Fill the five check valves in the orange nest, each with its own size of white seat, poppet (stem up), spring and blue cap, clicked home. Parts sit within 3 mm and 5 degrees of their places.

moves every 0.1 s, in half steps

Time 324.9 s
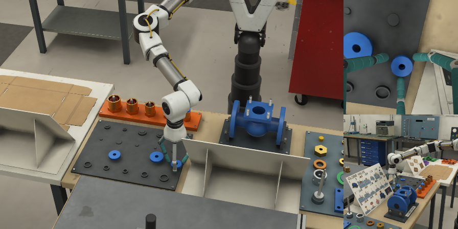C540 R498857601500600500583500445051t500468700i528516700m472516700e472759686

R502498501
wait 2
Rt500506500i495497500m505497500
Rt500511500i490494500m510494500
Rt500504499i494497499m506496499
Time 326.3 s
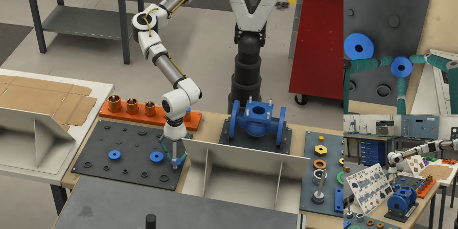C540 R497854602500600500583500445034t500478698i521512699m479513699e470758687

R480462565e440474555
R469464592e424474576
R462464612500500500500e418474591
R459466622
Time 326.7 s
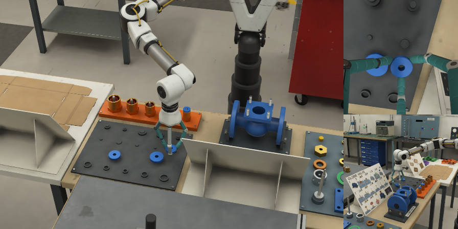C540 R492848615500600499583500445034t500478698i521512699m479513699e458753698

R460466628
R460466628
R459466625t500523493m532477485
R459468625
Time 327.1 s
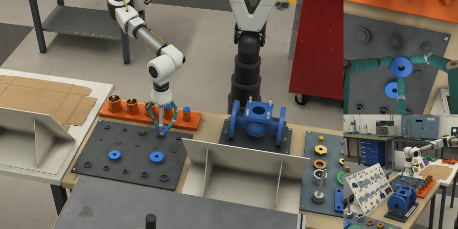C540 R483842640500600499583500445034t500477698i521512699m479513699e442748724

R459468625
R461468624
R461470619
R466474607
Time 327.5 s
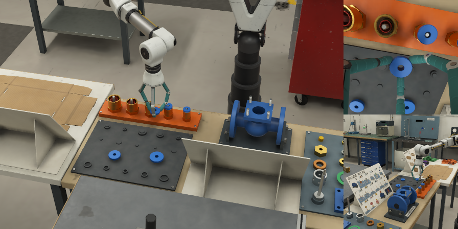C540 R476837659500600499583500445034t500477698i520512699m478512699e437746741

R471482591t500524492i468482486m534479485
R479492570
R486502547
R494506528
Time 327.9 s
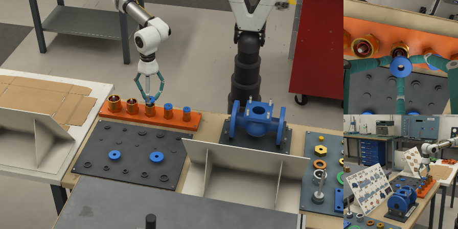C540 R471836673500600500583500445034t500477698i520512699m479512699e436744757

R499504514
hold
hold
hold
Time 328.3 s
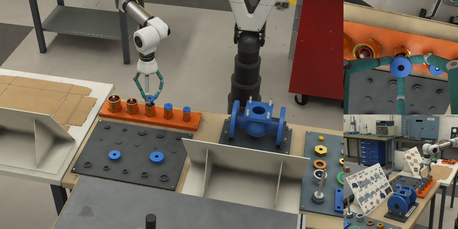C540 R471836675500600500583500445034t500477698i520512699m479512699e436744757

R502502501499500494500
R499506502499500492500
R500512503
R502516501
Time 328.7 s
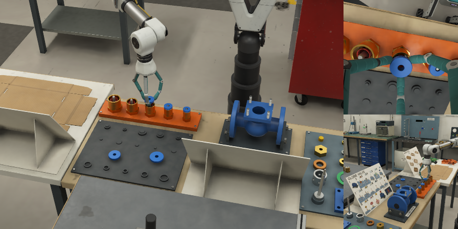C540 R471838675504600500583497445034t500477698i520512699m479512699e436744758

R503518502
R502516501
R503512502
R503508500
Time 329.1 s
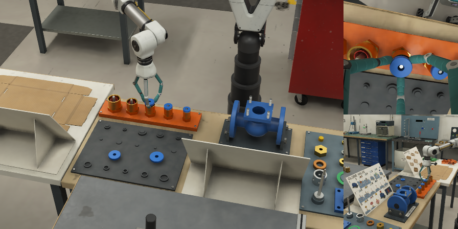C540 R471841675504600500583497445034t500477698i520512699m479512699e436745758

R503504500
hold
hold
R502502501t500528490i462479482m539476480
R503504502t500532488i457476478m544472476
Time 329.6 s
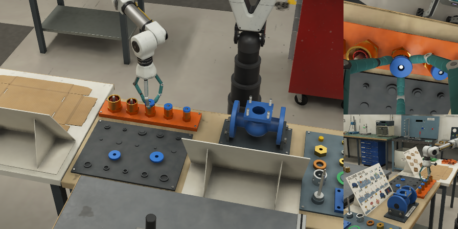C540 R471842675504600500583497445034t500477698i520512699m479512699e436745757

R503508502t500533487i456475477m545472475
R502508501
Rm545471475
hold
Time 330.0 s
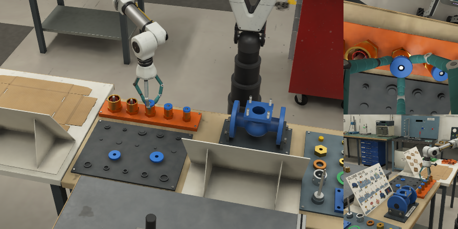C540 R471842675504600499583497445034t500478698i520512699m479513699e436745757

hold
R502502501501500498500t500517495i476487491m524484491
R502498501t500501500i500500501m500500501
Rt500499500i501500500m499500500
